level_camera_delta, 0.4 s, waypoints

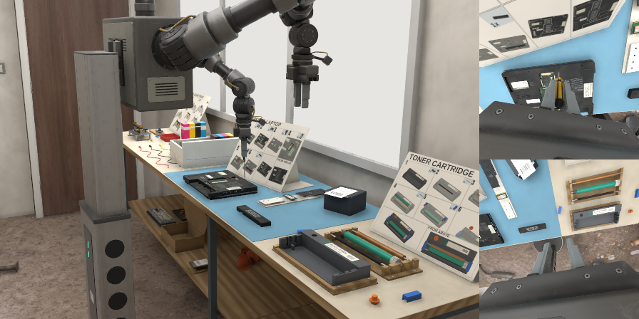R 194 215 1611, 0 100 0, 48 0 -88, 30. L 20 505 2157, 1 100 0, 10 0 -99, 14. Base. Camera 1457, 0 24 97, 100 0 0

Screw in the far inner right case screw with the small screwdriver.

R501500500500500500500 L500503501499549501486 B500500500
